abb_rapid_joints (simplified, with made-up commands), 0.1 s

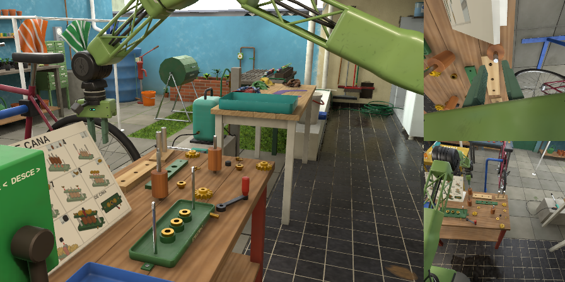R joints -4 60 66 0 54 -104, 1076 62 179, 0 0 -100, 95 31 0, 30. Torso joints 775. Base. Camera 252 892 524, 44 -85 -29, -89 -46 0
MoveAbsJ [-3.5,60.2,66.3,-0.2,53.6,-104.1], v10, fine, tool0;
g_MoveTo 30.1;
Set_torso [774.9];
Set_base [0.0,0.0,0.0];

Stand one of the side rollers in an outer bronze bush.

MoveAbsJ [-3.5,61.3,65.3,-0.1,53.7,-104.5], v100, fine, tool0;
Set_base [0.0,0.2,0.0];
